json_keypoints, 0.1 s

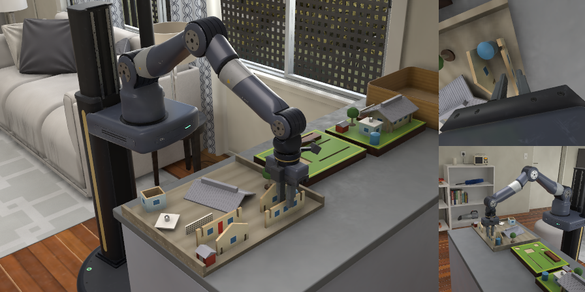R 678 -69 64, -1 -1 -100, 99 -16 0, 22. Base. Camera 1328 -1075 822, -59 68 -44, 76 64 -3
{"arm": {"points": [678.7, -68.4, 183.6, 657.3, -65.7, 63.7, 698.8, -72.3, 63.5]}, "base": [0.0, 0.0, 0.000]}

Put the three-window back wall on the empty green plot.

{"arm": {"points": [678.6, -68.9, 166.8, 657.4, -66.2, 46.8, 699.0, -72.9, 46.7]}, "base": [0.0, 0.1, 0.000]}
